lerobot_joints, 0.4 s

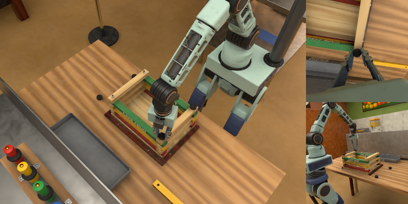R joints -3 31 -4 101 3 48 154, 529 1 180, 0 0 -100, -40 91 0, 28. Torso joints 402. Base. Camera 940 347 1154, -42 -40 -81, -68 73 -1
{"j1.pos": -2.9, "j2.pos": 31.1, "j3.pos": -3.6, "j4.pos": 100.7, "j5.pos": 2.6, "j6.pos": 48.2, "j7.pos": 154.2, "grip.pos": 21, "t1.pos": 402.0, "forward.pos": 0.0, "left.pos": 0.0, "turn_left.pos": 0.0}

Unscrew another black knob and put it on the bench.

{"j1.pos": 7.1, "j2.pos": 31.3, "j3.pos": 9.2, "j4.pos": 100.9, "j5.pos": -6.4, "j6.pos": 48.4, "j7.pos": 109.9, "grip.pos": 0, "t1.pos": 401.9, "forward.pos": -0.1, "left.pos": 0.0, "turn_left.pos": 0.0}
